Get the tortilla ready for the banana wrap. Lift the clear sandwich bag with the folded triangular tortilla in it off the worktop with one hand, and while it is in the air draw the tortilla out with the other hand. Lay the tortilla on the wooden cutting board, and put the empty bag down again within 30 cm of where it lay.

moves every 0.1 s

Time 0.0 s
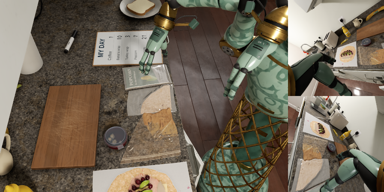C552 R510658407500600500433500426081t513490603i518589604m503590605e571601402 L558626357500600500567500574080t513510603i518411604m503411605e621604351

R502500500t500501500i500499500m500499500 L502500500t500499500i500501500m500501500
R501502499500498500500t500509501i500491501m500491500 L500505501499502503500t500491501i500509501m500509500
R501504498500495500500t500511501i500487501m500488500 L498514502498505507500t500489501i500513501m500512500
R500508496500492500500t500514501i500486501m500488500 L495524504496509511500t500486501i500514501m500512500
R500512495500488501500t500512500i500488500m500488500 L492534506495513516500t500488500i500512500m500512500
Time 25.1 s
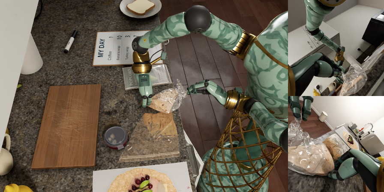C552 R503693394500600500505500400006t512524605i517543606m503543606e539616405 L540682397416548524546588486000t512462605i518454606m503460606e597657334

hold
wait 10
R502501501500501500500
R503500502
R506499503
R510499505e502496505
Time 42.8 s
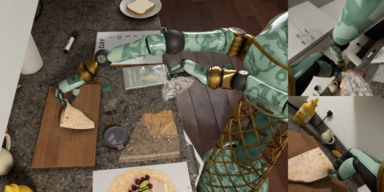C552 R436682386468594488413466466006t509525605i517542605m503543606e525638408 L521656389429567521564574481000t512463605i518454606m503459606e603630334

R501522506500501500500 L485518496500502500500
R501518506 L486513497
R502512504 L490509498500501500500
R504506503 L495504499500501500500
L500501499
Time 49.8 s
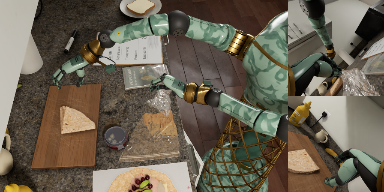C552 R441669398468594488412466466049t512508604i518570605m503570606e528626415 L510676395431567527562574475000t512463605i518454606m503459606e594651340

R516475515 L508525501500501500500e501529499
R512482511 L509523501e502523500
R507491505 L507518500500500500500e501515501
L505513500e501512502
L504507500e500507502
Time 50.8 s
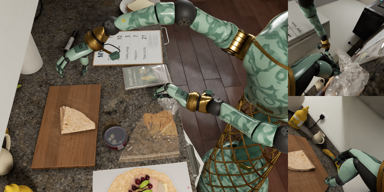C552 R444663402468594488412466466049t512508605i518570605m503570606e532619417 L512686396431567528562574475000t512463605i518454606m503459606e595662339

hold
R504500500
hold
hold
hold
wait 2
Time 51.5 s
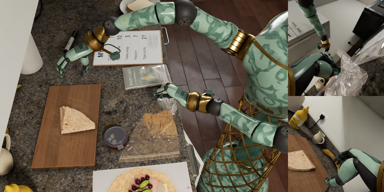C552 R444663401468594488412466466049t512508605i518570605m503570606e532619417 L512686396431567528562574475000t512463605i518454606m503459606e595662339

hold
hold
hold
hold
hold
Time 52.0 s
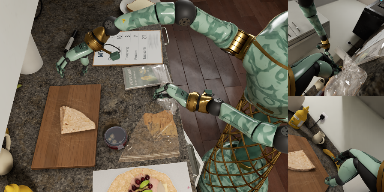C552 R444663401468594488412466466049t512508605i518570605m503570606e532619417 L512686396431567528562574475000t512463605i518454606m503459606e595662339

hold
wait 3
L498500500
L493501499500501500500
L489502497500502500500
L487503497500502501500
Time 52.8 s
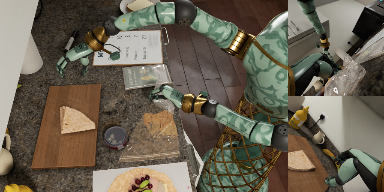C552 R444663401468594488412466466049t512508605i518570605m503570606e532619417 L508687395432567529562574474000t512463605i518454606m503459606e594663341

L488502498500502501500
L492502498
hold
L502499500500500500500
hold
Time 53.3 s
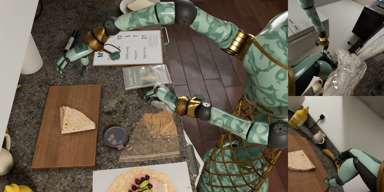C552 R444663401468594488412466466049t512508605i518570605m503570606e532619417 L504688394432567530561574473000t512463605i518454606m503459606e594666344

hold
L502499500
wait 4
Lt502484494i499512495m501504497
Lt501496498i500503498m501496499
Lt500513500i500491500m500487500
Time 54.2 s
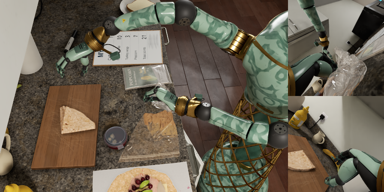C552 R444663401468594488412466466049t512508605i518570605m503570606e532619417 L504688394432567530561574473000t513462605i518454606m503458606e594666344

Lt500518500i499486500m500484500
Lt500520499i499484499m500487499
Lt500513499i500491499m500490500
hold
Lt500502500
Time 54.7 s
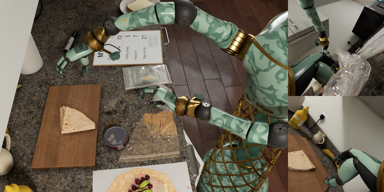C552 R444663401468594488412466466049t512508605i518570605m503570606e532619417 L504688394432567530561574473030t513482604i518439605m503440605e594666344

hold
hold
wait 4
L503496500
L504489498
L505480496
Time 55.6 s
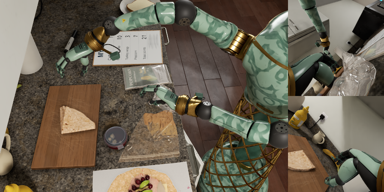C552 R444663401468594488412466466049t512508605i518570605m503570606e532619417 L504685394432567530561574473031t513482604i518439605m503439605e593664343

L508472494
L511468491
L514468489
L518471486
L521473484
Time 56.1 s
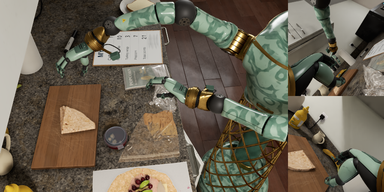C552 R444663401468594488412466466049t512508605i518570605m503570606e532619417 L511669387432567530561574473031t513482604i518439605m503439605e597648335

L521477485
L517482488
L512488492
L506495496
L502499499
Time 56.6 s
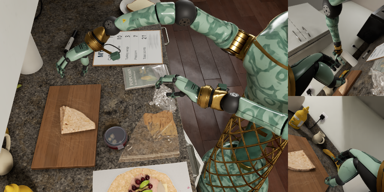C552 R444663401468594488412466466049t512508605i518570605m503570606e532619418 L517662382432567530561574473031t513482604i518439605m503439605e603639328

hold
hold
hold
L503499500
hold
hold
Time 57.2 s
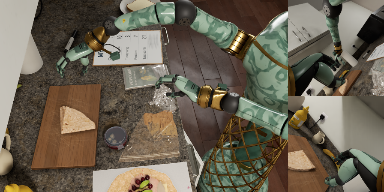C552 R444663401468594488412466466049t512508605i518570605m503570606e532619417 L517662383432567530561574473031t513482604i518439605m503439605e603639328

hold
hold
hold
hold
hold
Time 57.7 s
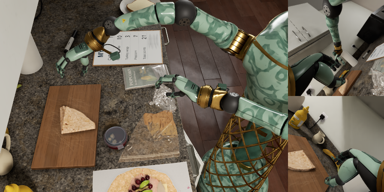C552 R444663401468594488412466466049t512508605i518570605m503570606e532619417 L517662383432567530561574473031t513482604i518439605m503439605e603639329

hold
hold
hold
hold
hold
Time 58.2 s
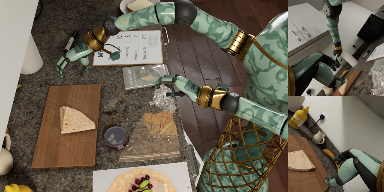C552 R444663401468594488412466466049t512508605i518570605m503570606e532619417 L517662383432567530561574473031t513482604i518439605m503439605e603639329

done
